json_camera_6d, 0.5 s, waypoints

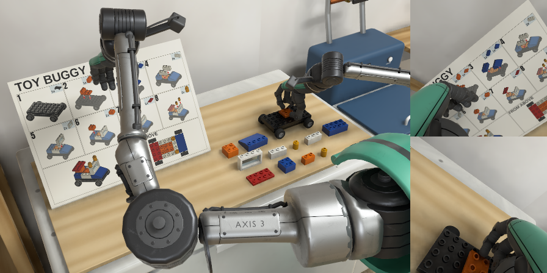R 230 -64 1233, -6 79 61, -47 -56 68, 16, tips 17 26 106, 18 68 107, 6 45 64, -10 42 57, -22 41 52. L -159 -82 893, 3 79 61, 47 53 -71, 96, tips 15 12 123, 21 -106 124, 4 -106 125, -13 -107 122, -28 -104 102. Base. Camera 759, -3 -79 -61
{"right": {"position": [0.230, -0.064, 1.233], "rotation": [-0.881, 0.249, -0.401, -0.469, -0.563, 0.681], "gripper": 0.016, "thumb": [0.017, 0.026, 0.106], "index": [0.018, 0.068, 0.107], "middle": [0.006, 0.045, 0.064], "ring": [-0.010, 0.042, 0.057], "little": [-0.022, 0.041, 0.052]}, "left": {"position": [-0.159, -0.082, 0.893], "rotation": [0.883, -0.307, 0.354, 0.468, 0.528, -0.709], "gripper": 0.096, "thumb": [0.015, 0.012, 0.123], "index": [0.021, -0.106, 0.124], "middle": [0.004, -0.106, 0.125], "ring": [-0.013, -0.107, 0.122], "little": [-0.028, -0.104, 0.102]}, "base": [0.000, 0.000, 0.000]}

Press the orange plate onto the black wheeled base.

{"right": {"position": [0.230, -0.059, 1.238], "rotation": [-0.880, 0.247, -0.407, -0.471, -0.563, 0.679], "gripper": 0.000, "thumb": [0.017, 0.030, 0.105], "index": [0.018, 0.064, 0.106], "middle": [0.006, 0.044, 0.065], "ring": [-0.010, 0.043, 0.057], "little": [-0.021, 0.040, 0.052]}, "left": {"position": [-0.159, -0.082, 0.893], "rotation": [0.883, -0.306, 0.357, 0.469, 0.528, -0.708], "gripper": 0.096, "thumb": [0.015, 0.012, 0.123], "index": [0.021, -0.106, 0.124], "middle": [0.004, -0.106, 0.125], "ring": [-0.013, -0.107, 0.122], "little": [-0.028, -0.104, 0.102]}, "base": [0.000, 0.000, 0.000]}
